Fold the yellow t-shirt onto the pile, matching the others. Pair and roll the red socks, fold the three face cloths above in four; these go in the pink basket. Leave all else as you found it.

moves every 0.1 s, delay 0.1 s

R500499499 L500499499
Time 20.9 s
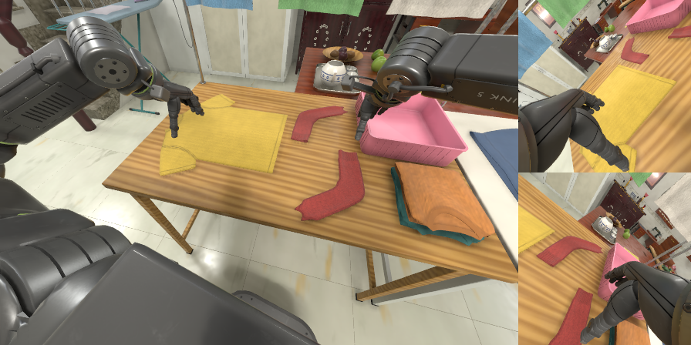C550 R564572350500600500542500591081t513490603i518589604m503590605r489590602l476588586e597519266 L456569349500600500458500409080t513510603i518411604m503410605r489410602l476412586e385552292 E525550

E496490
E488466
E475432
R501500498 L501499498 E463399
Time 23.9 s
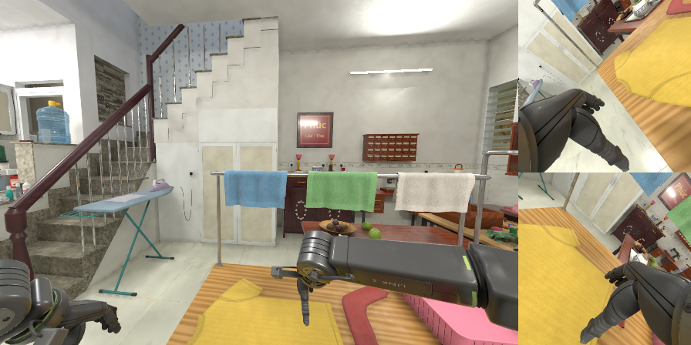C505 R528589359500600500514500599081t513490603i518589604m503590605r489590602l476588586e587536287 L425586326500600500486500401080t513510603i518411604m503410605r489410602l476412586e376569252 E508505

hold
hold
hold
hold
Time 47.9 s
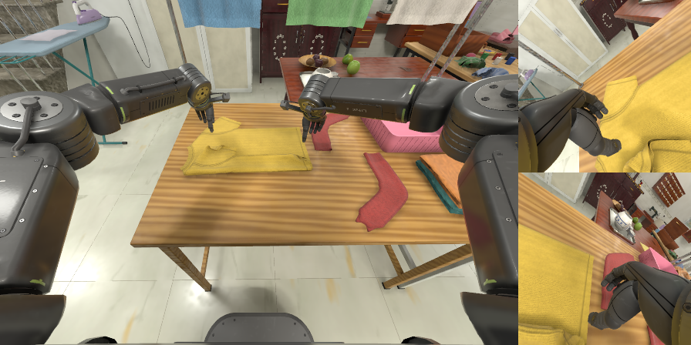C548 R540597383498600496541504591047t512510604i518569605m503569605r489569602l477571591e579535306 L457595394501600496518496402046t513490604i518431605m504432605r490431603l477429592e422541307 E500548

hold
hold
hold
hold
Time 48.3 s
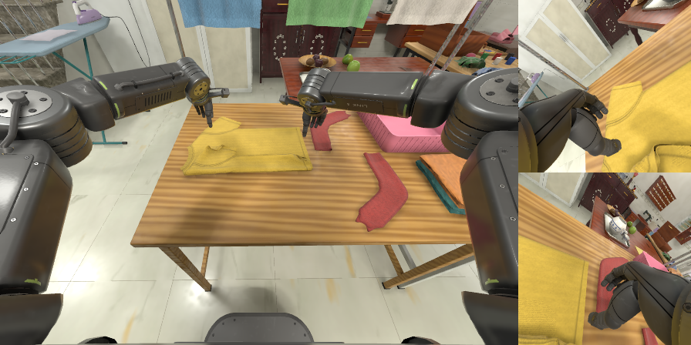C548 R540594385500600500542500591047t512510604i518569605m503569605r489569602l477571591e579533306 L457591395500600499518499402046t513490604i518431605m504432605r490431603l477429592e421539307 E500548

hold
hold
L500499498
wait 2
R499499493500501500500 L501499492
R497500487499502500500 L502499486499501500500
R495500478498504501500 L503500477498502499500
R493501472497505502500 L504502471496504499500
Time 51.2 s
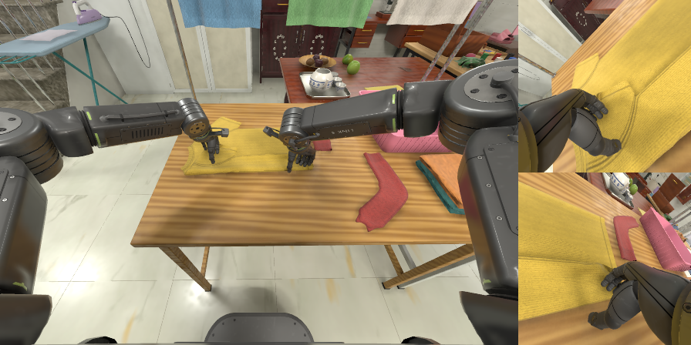C548 R529611360489599487563517576047t512510604i518569605m503569605r489569602l477571591e576532306 L461611371500598482500482402046t513490604i518431605m504432605r490431603l477429592e410545302 E500548

R518500519 L500500533
R519500519 L500499534
R518500518 L500499533
R516500518 L500500532
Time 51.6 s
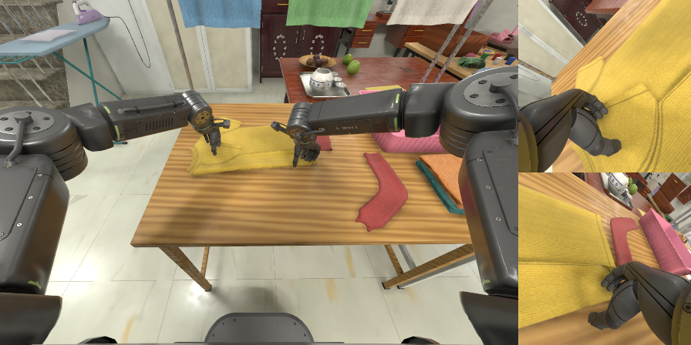C548 R535611366489599487563517576046t512510604i518568605m503569605r489569602l477571591e577534306 L461611381500598482500482402046t513490604i518431605m504432605r490431603l477429592e417546306 E500548

R512499517 L500499528502499500500
R509497516501500499500 L500497523503498500500
R505492515502499498500 L499491518504497500500
R503484513504498497500 L499484514505496500500
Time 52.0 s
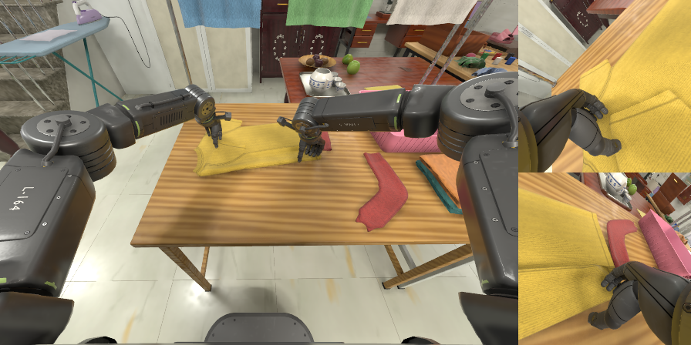C548 R539611372489599487563517576046t512510604i518568605m503569605r489569602l477571591e577535307 L461611391501599483501483401046t513490604i518431605m504432605r490431603l477429592e426550309 E500548

R501475513505498497500 L497476511505495500500
R501469511505498497500 L497470509506495501500
R500469509504498497500 L497469506505495501500
R500473507 L498473503504496500500
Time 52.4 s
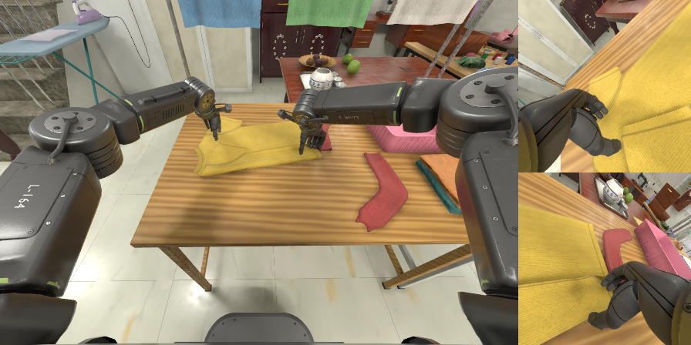C548 R540606376492599491562512578047t512510604i518569605m503569605r489569602l477571591e576533306 L460605396501599488506488401046t513490604i518432605m504432605r490431603l477429592e428548310 E500548

R500482504502499498500 L498482501
hold
hold
L500498498
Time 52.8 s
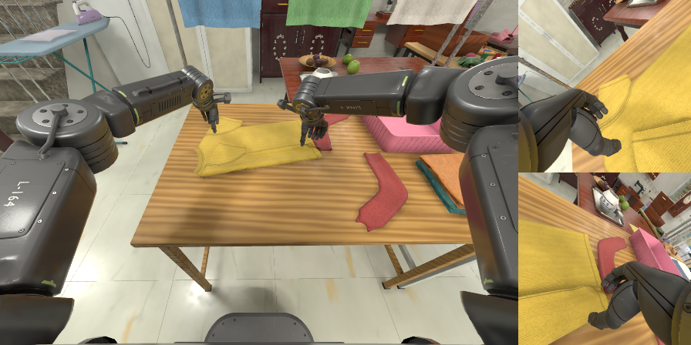C548 R540599378495600493561509579047t512510604i518569605m503569605r489569602l477571591e575531306 L460599397501600491509491401046t513490604i518432605m504432605r490431603l477429592e428545309 E500548

R500499499
hold
hold
B506499500
B517497500
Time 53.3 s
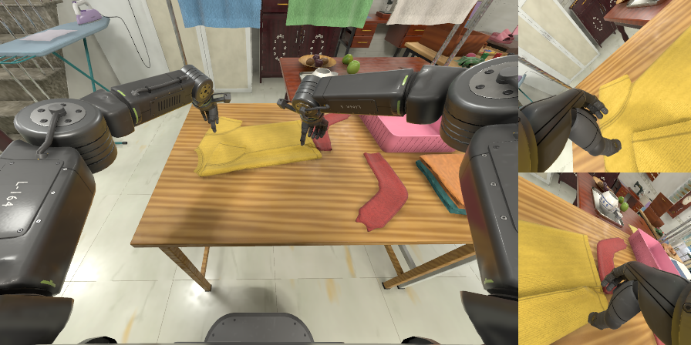C548 R540599378495600493561508579047t512510604i518569605m503569605r489569602l477571591e575530306 L460598397501600491509491401046t513490604i518432605m504432605r490431603l477429592e427545309 E500548

B530495500
B539493500
B545492501
B547491501
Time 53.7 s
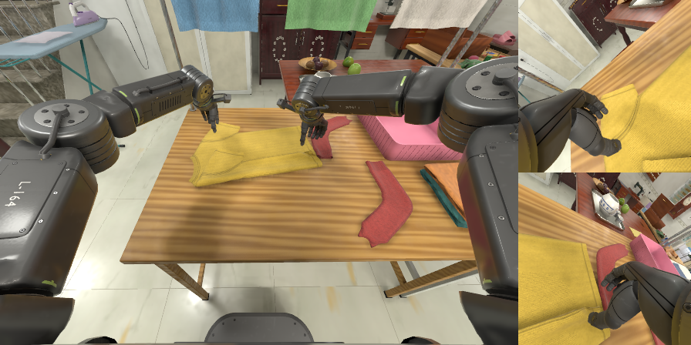C548 R540599379495600493561508579047t512510604i518569605m503569605r489569602l477571591e574531304 L460599397502600491509491401046t513490604i518432605m504432605r490431603l477429592e428545307 E500548

R500497497 L500497497 B546492501
B541493500
B533494500
B521496500
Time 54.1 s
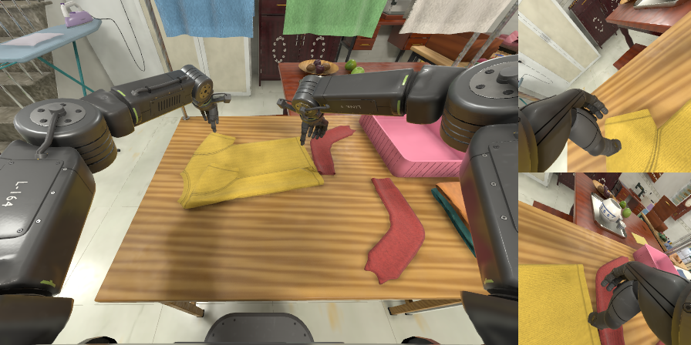C548 R540599378495600493561508579047t512510604i518569605m503569605r489569602l477571591e574530303 L460599396501600491509491401046t513490604i518432605m504432605r490431603l477429592e427545307 E500548

B509498500
hold
hold
hold
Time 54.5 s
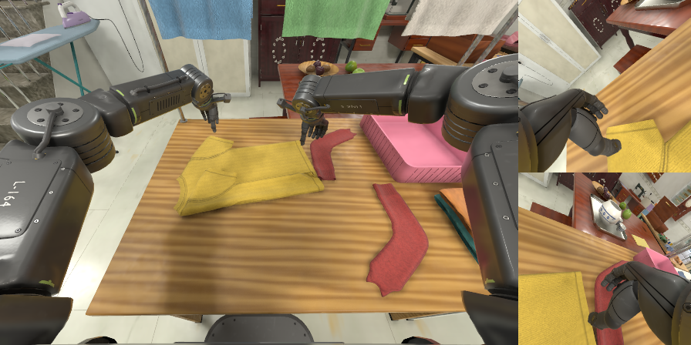C548 R540598378495600494561508579047t512510604i518569605m503569605r489569602l477571591e575530306 L460598396501600492509491401046t513490604i518432605m504432605r490431603l477429592e427545309 E500548

hold
hold
hold
hold
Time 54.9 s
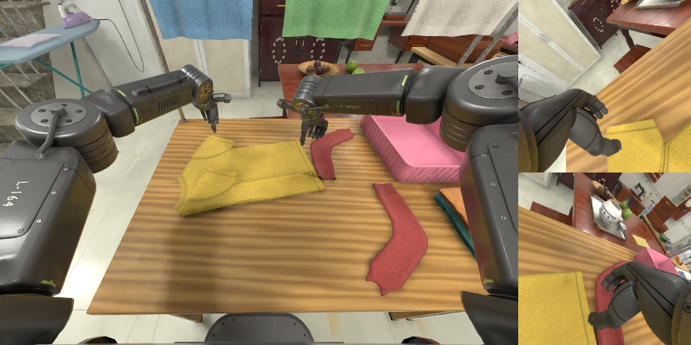C548 R540599378495600493561508579047t512510604i518569605m503569605r489569602l477571591e575530306 L460599397501600491509491401046t513490604i518432605m504432605r490431603l477429592e427545309 E500548

R498500504501499500500t500504500i500497500m500497500r500497500l500496500 L498501499501497500500t500497500i500503500m500502500r500503500l500503500
R495502511501498499500t500506500i500495500m500495500r500495500l500494500 L495504500502494500500t500494500i500505500m500505500r500505500l500505500
R491506519502497498500i500495500l500494500 L492509502503490501500i500505500l500505500
R489510524503496498500t500504500i500495500m500495500r500495500l500495500 L489512503504486501500t500496500i500505500m500505500r500505499l500505500
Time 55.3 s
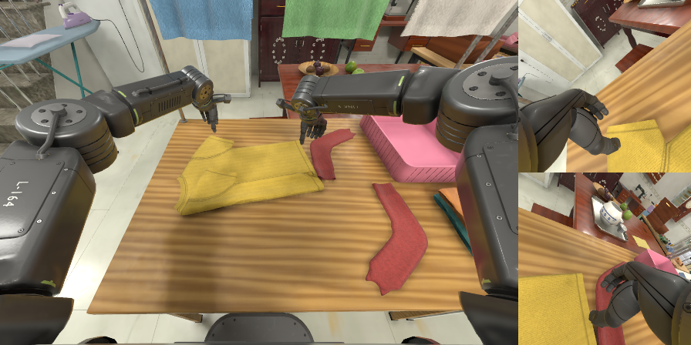C548 R539599380496600494560508579039t512513604i518565605m503565605r489565602l477566591e574531307 L459599397502600492512492401039t513486604i518435605m504435605r490434603l477433592e427545309 E500548

R488514525504495497500t500500501i500499500m500501500 L488516502505484502500t500499500i500500501m500499500r500504499
R490517523505495497500t501508499i500496499m500498499 L489518502505483502500t500492499i500504500m500502500r500503500
R493520519505495498500t500501500i500498500m500498500 L491520501505484502500t500499500i500502500
R495522515504496498500t500505499i500497500m500498500 L493521501504485501500t500495499i500505499
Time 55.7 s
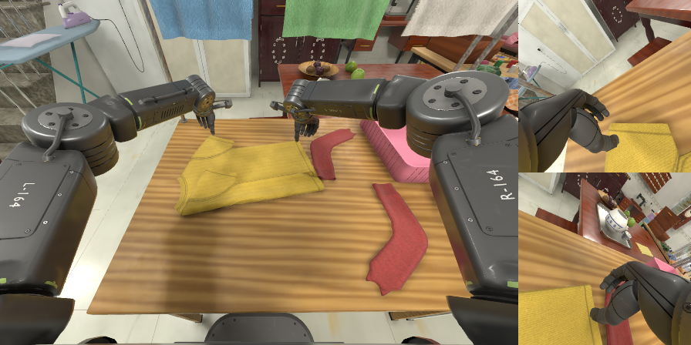C548 R536603388499600497557503582031t513518604i518561605m503563605r489562602l477563592e567536309 L456604398501600497529497404031t513481604i517438606m504437605r490439602l477437592e428547309 E500548

R497522510t501512498i500492499m500496500e489524505 L495520500503489501500t501488497i500508498m500504499
R498520506t500501500i500499500m500500501e493523503 L496517500501492501500t500501500i500499500m500501500
R499513502t500496501i500502500m500499500e496518503 L498511499
R500507500 L499505499t499508502
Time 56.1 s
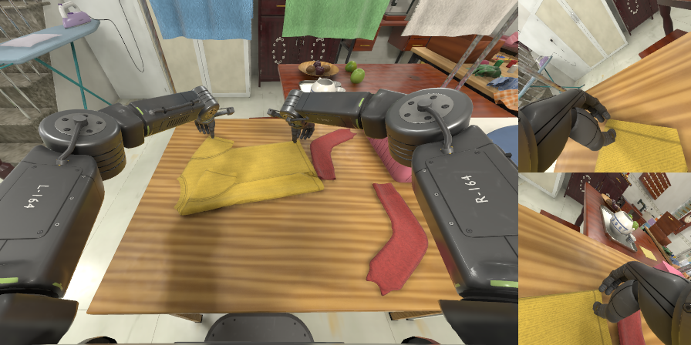C548 R535610392500600499554500584022t513524603i518557605m503561605r489561602l477563592e563542311 L454610399500600500540500408022t513476603i517442605m504440605r490439602l477437592e429550310 E500548

hold
hold
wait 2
R500502499 L500502498
R500505499 L500505499
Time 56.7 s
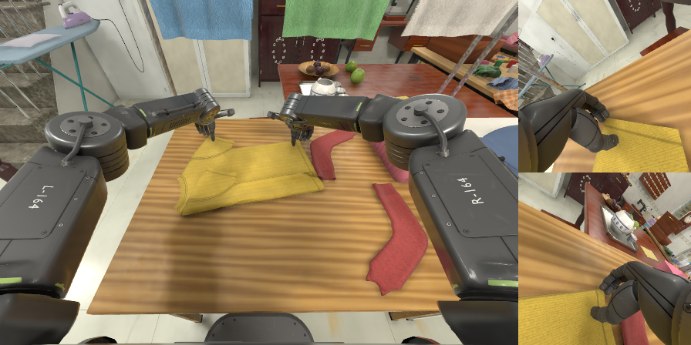C548 R535611392500600500554500584030t513518605i518560605m503560605r489561602l477563592e563545311 L454611399500600500541500409030t512482605i517439605m504440605r490439602l477437592e430551310 E500548

R500508499 L500508499
R500509499 L500509499
R500508499 L500507499501500499500
R500507499
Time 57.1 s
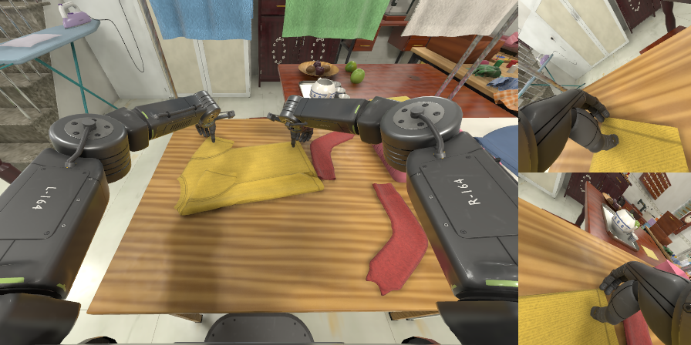C548 R535613392500600500554500584030t512518604i518560605m503560605r489561602l477562592e563546311 L454613399500600500541500409030t512482604i517439605m504440605r490439602l477437592e431552310 E500548

R501505500 L500504499
R501504500 L500503500
hold
Lt501501500
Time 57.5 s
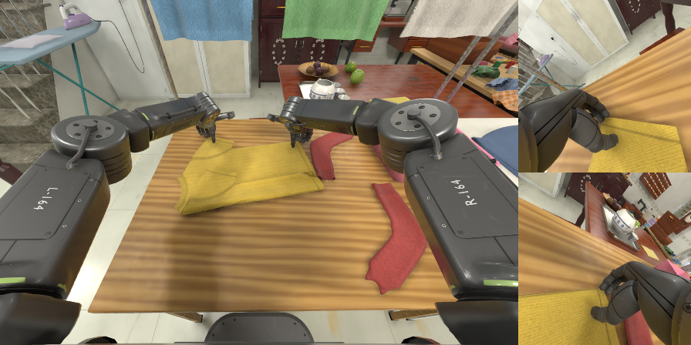C548 R535614393500600500554500584029t513518604i518560605m503560605r489561602l477563592e562547312 L454614400501600500541500409030t512482604i517439605m504440605r490439602l477437592e431553311 E500548

R501503499i500501501
Lm500499501
Lt501500501
hold
Lm499499501
Rt500499501 Lt502500500
Rt500502501i500496500m500498501r500498500l500497500 L500503499t501497500i500502500m500503500r500503500l500503500
R500503498t500504500i500494499m500496500r500496500l500494500 L500503498t501494500i500505500m500506500r500505500l500505500
R499503497t500506500i500493500m500495500r500496500 L501502496t501495500r500506500l500505500
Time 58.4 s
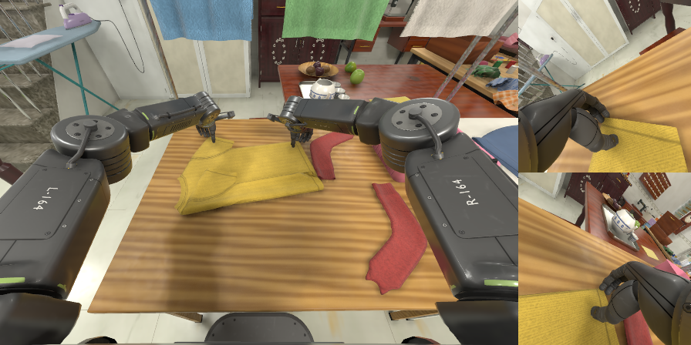C548 R535613393500600500554500584029t513519605i518560606m503560605r489561602l477562592e563546312 L454613400501600500541500409029t512482605i517439605m503440605r490439602l477438592e431553311 E500548

R498503496t500506500i500494500m500495500r500496500l500495500 L501502496t501494500i500505500m500505500r500506500l500505500
R498503496t500506500i500495500m500495500r500496500l500495500 L501502495t501494500i500505500m500506500r500506500l500505500
R498503496t500506500i500494500m500495500r500496500l500495500 L502502495i500505500r500506500l500505500
R498502496t500506500i500494500m500495500r500496500l500495500 L502502495t500494500i500505500m500506500r500506500l500505500
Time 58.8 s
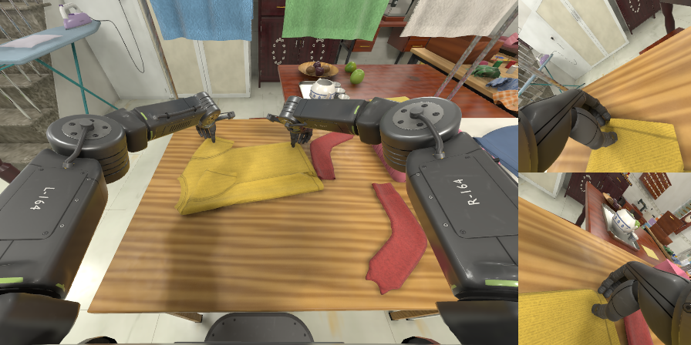C548 R534613392500600500554500584017t513523605i518552606m503554605r489556602l477555592e563546312 L454613399501600500541500409018t512477605i517446605m503447605r490447602l477444592e430552311 E500548

R498502495t500507500i500494500m500495500r500496500l500495500 L502502495t500494500i500505500m500506500r500506500l500505500
R498503495t500507499i500493499m500495500r500496500l500495500 L502502495t500494500i500505500m500506500r500506500l500505500
Rt500508499i500493499m500495500r500496500l501495500 Lt501494500i500505500m500506500r500506500l500505500
Rt500507499i500494499m500495500r500496500l501495500 Lt500493500i500506500m500506500r500506499l500505500
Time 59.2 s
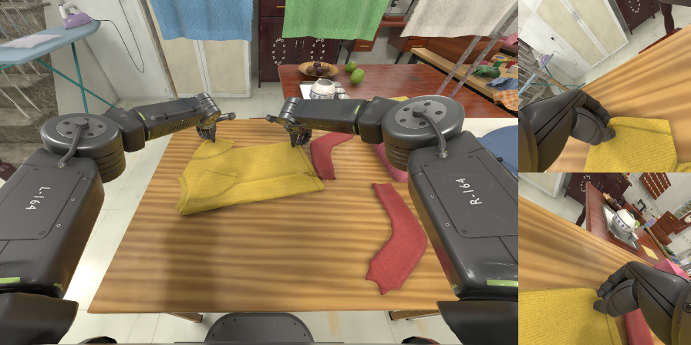C548 R533613391500600500554500584005t513529605i518545606m503548605r489551602l476549592e563545312 L455613397501600501541500409006t512471605i517452606m503455606r490454603l476450592e428551310 E500548

Rt500506500i500495499m500495500r500495500l500495500 Lt500493500i500506500m500506500r500506499l500506500
R501502499t500506500m500494500r500495500l500495500 Lt500492499i500506499l501506500
Rt500507500m500494500r500495500l500496500 Lt501494499i500504499m501503499r500502500l501505500
Rt501511498i499497499m500498499r500494500 Lt502481494i499509497m501506497
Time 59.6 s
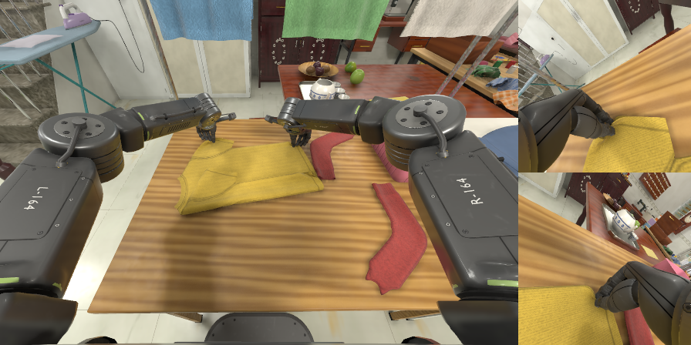C548 R533613390500600500554500584000t512533606i518540605m503542606r489545602l476543592e563545312 L455613397501600501541500409000t512468606i518456606m503459607r490461602l476457592e428551310 E500548

R501503499t502522491i498489495m500495496r500494500 Lt503469486i498515493m501509494
Rt504534483i497482491m501491494 L500502499t505462479i498520490m501512493
Rt506536481i498480490m501490495
Rt507532482 Lt504463480
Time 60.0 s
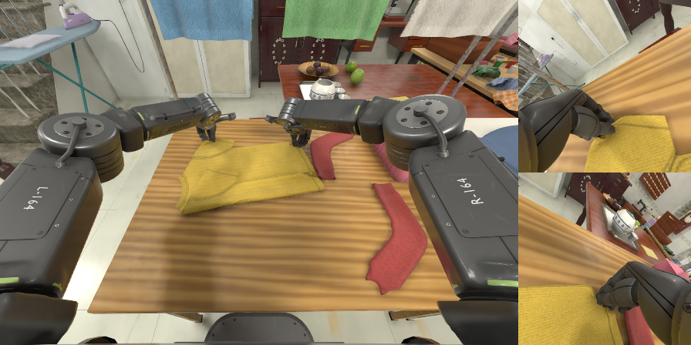C548 R533613390500600500554500584000t510540604i517541605m503539605r489539602l477540592e564545312 L455613397501600501541500409000t514466606i519456606m506459607r490462602l477460592e428551310 E500548

Rt506530483
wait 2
R500499499 L500498496
R501496499 L500494493499500501500
R502491499 L501487489499501501500
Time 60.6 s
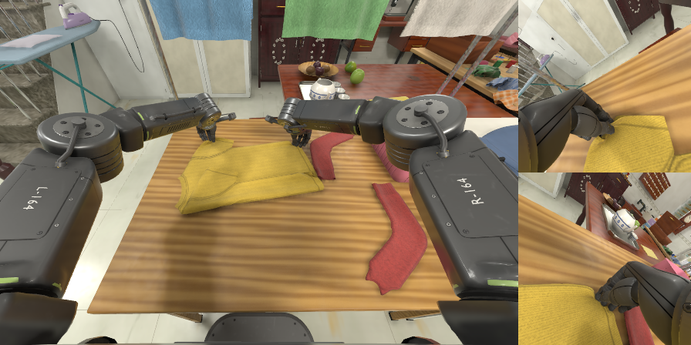C548 R533613390500600500554500584000t512542604i518539605m504539605r489538602l477540592e564545312 L455613397501600501541500409000t513466606i518456606m504459606r490462602l477460592e428551310 E500548

R503486498500499501500 L502480486
R503483496500498501500 L503474484500502500500
R503484495500496500500 L503473484500503500500
R502487495500496500500 L503476487
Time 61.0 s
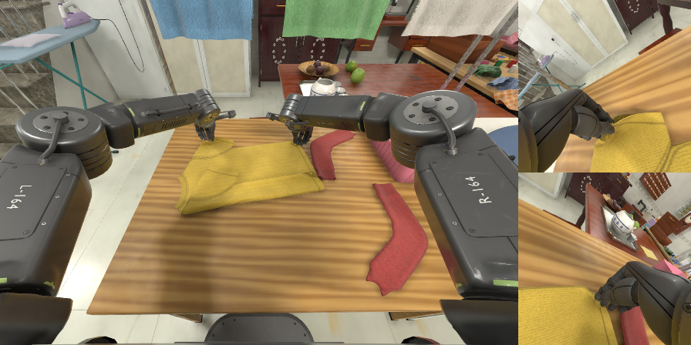C548 R534610389500600500554500584000t512542604i518540605m504539605r489538602l477540592e565543311 L456609393500600500540500408000t513466606i518456606m504460606r490462602l477460592e424547308 E500548

R502490496 L503482490
R501494497500498500500 L502488493
R501497497 L501493496499501500500
Rt501497501i499500500m499502500r500502500
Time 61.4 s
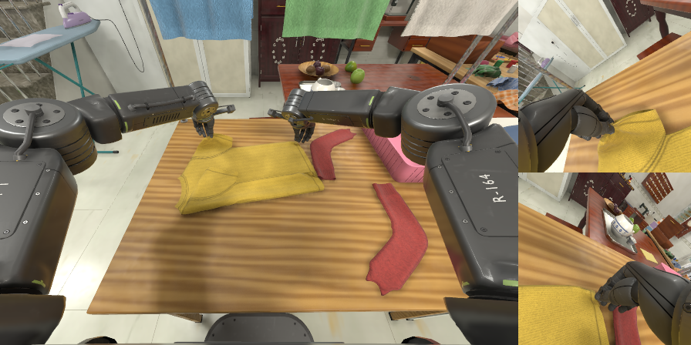C548 R534607389500600500551500586000t512542604i518540605m504539605r489538602l477540592e568540310 L456602390500600500538500407000t513466606i518456606m504460606r490462602l477460592e421544307 E500548

Rt501495501i499502501m499503500r500504500l500504500
hold
Rt500496500i500501500l500503500
Ri501500500m499502501
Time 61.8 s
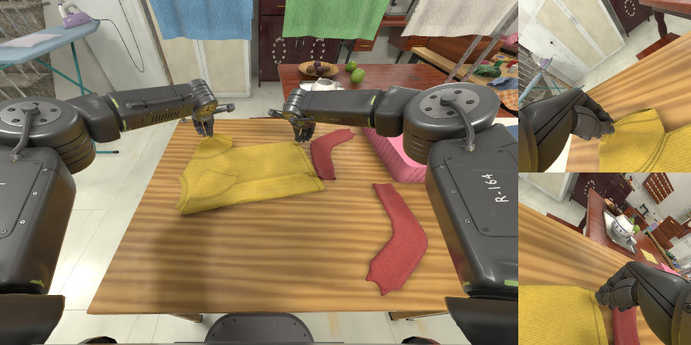C548 R535607388500600500550500587000t511540604i518542606m503540604r489541602l477543592e568540310 L456602389500600499537499407000t513466606i518456606m504460606r490462602l477460592e420543307 E500548

Rt500496500
hold
Ri501502501m499503502
Rt499497500i501501501
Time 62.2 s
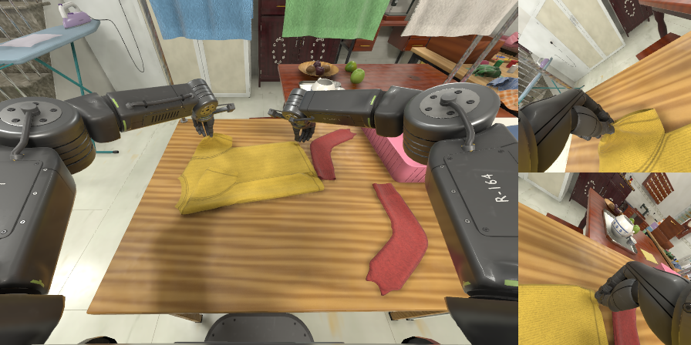C548 R535607388500600500550500587000t511540603i519542605m503540604r489542602l477544592e568540310 L456602389500600499537499407000t513466606i518456606m504460606r490462602l477460592e420543307 E500548

hold
Rt499498500
hold
Rt499499500
hold
hold
Rt499499500
Rt499499499i501502500
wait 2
R498500499501501500500t499497501i501505502m499504501r500502501l500502501
R496501498501502500500t499486502i503514503m499512502r500508501l498509502
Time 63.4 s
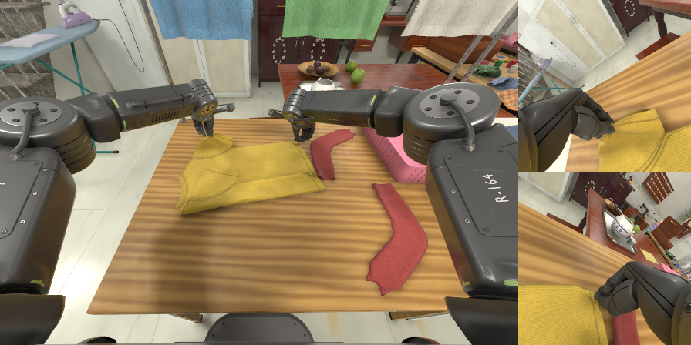C548 R535607388500600500550500587000t510538601i520540605m502542606r489542602l477544592e568540310 L456602389500600499537499407000t513466606i518456606m504460606r490462602l477460592e420543307 E500548

R495501498t499474502i502526504m498522501r499523501l499520501
R495502497500503500500t500473501i501525502m499522500r500526500l500521500
R495502497500503500500t501482500i500518500m501515499r501517499l501515499
R495502497500503500500t502492500i499506498m501507499r501507499l502507499
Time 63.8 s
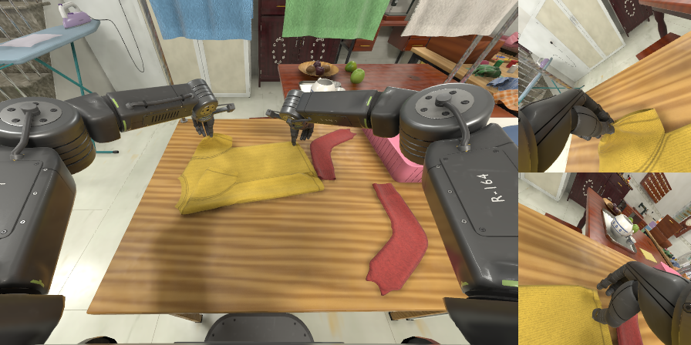C548 R533607388500600500552500585037t510513604i521562609m500564607r489565603l476564593e567540310 L456602389500600499537499407000t513466606i518456606m504460606r490462602l477460592e420543307 E500548

R496501498i498506498m500503499l501505499
Rt501500500i498505497m501501499
Ri498503498l500502499
Rm502500500
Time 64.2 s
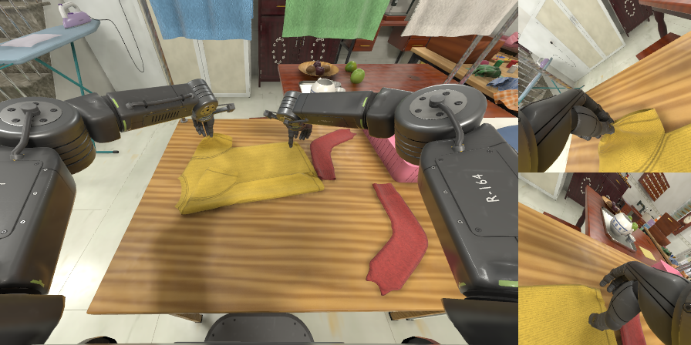C548 R532608388500600500554500584047t511509604i519569606m502568606r489568602l477570592e565541310 L456602389500600499537499407000t513466606i518456606m504460606r490462602l477460592e420543307 E500548

Rt501501501m501500500
hold
Rt501501501i499500500
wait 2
R500501499
R500504499
R500508499
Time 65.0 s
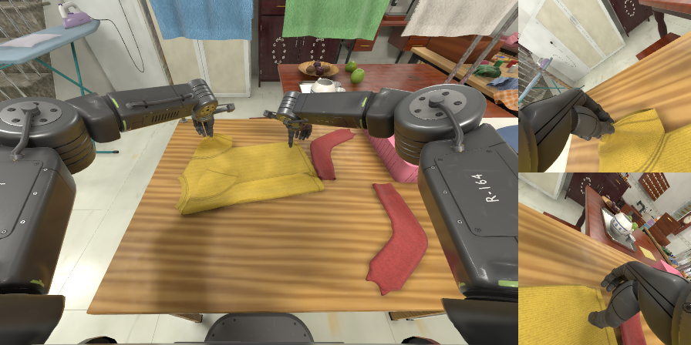C548 R532608388500600500554500584045t512510605i517568606m503568606r489568602l477570592e565541311 L456602389500600499537499407000t513466606i518456606m504460606r490462602l477460592e420543307 E500548

R501511499500501500500
R501513499
R501514498
R501514498
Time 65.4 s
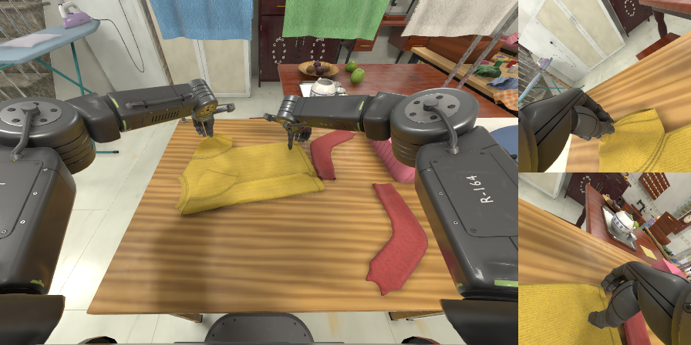C548 R532611388500600500555500584045t512510605i517568606m503568606r489568602l477570592e565543311 L456602389500600499537499407000t513466606i518456606m504460606r490462602l477460592e420543307 E500548

R501511498
R500508499
R500507499
R501505499
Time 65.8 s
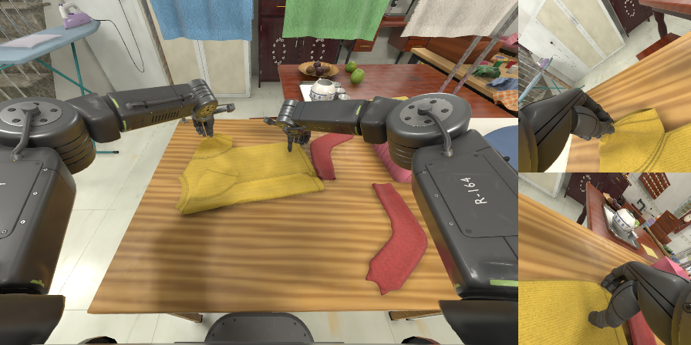C548 R532614388500600500555500584045t512511604i517568606m503569606r489568602l477570592e564544312 L456601390500600499537499407000t513466606i518456606m504460606r490462602l477460592e421543307 E500548

R501503499
Rt501500500
Rm501500499
hold
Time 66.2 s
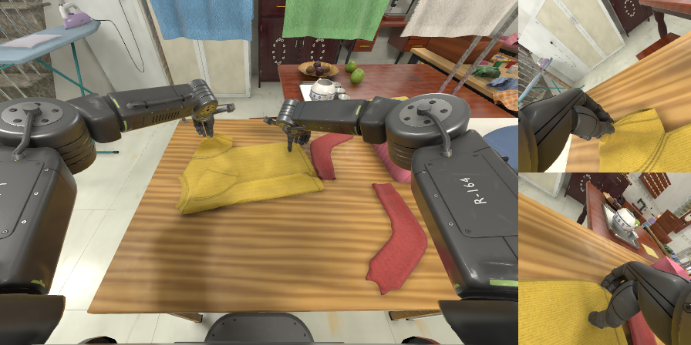C548 R532613388499600500555500584045t512511604i517568606m503568605r489568602l477570592e564544312 L456602390500600499537499407000t513466606i518456606m504460606r490462602l477460592e421544307 E500548

hold
Rt501502500i500498499m500499500r500498500l500497500
R500502498t500505501i500495500m500496501r500495500l500494500
R499502497r500495500l500494500
R499502496t500505500i500495500m500496500r500494500l500494500
R498503495t501505500i500494500m500495500r500494500l500494500
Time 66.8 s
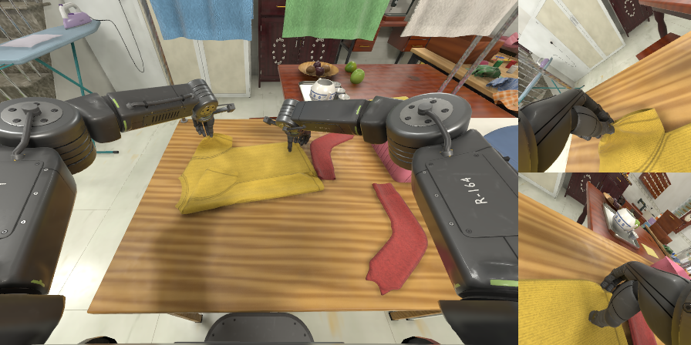C548 R532613388500600500555500584040t512513605i517565606m504565605r490564603l477565592e564544312 L456602390500600499537499407000t513466606i518456606m504460606r490462602l477460592e421543307 E500548

R498502495t501505500i500494500m500495500r500494500l500494500
R498502495i500494500m500495500r500494500l500495500
R498502495t500504500i500494500m500495500r500494500l500495500
R498502495500500500500t500505500i500494500m500495500r500494500l500495500
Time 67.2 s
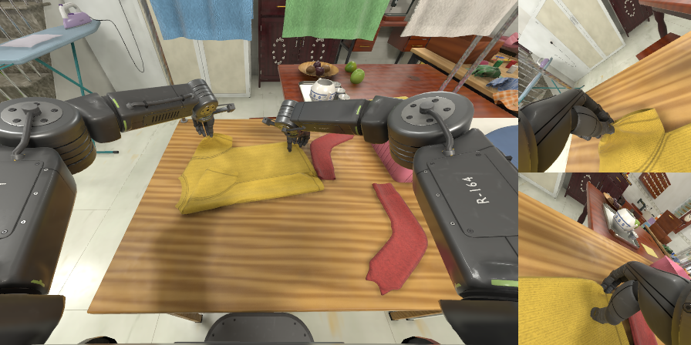C548 R531613386500600500555500584029t512518605i517558606m504560605r490557603l477558592e565544311 L456602390500600499537499407000t513466606i518456606m504460606r490462602l477460592e421543307 E500548

R498502494i500494500m500495500r500494500l500495500
R498502494t501504500i500494500m500495500r500494500l500495500
Rt500504500i500494500m500495500r500494499l500495500
R499502497t500504500i500493500m500495500r500494499l501495500
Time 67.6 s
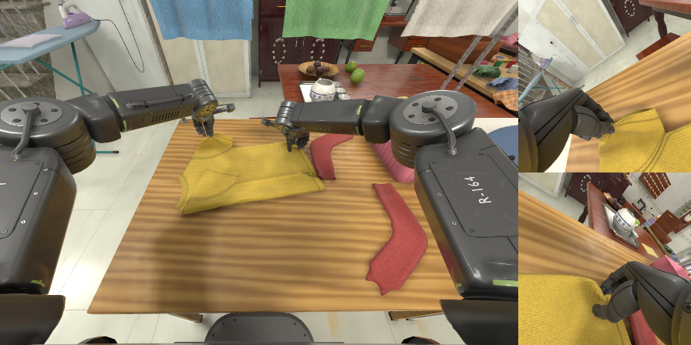C548 R530613385499600500555500584017t512523604i517551606m504554605r489550603l476552592e565543311 L456602390500600499537499407000t513466606i518456606m504460606r490462602l477460592e421543307 E500548

Ri500493500m500495500r500494500l501495500
Rt500504500i500493499m500495500r500495500l500495500
Rt500505500i500493498m500495500r500495500l500495500
R501503498m500494500r500495500l500495500
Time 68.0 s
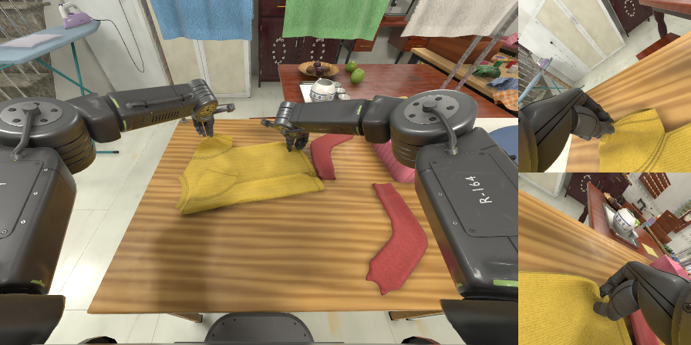C548 R530613385499600500555500584007t512526604i517544606m504548606r489543602l477546592e565543311 L456602390500600499537499407000t513466606i518456606m504460606r490462602l477460592e421543307 E500548

Rt501506500m500494500l500496500
R501503499t501501500m500494500
Rt501506499i500497499m500498499
Rt502519494i499490496m500495497
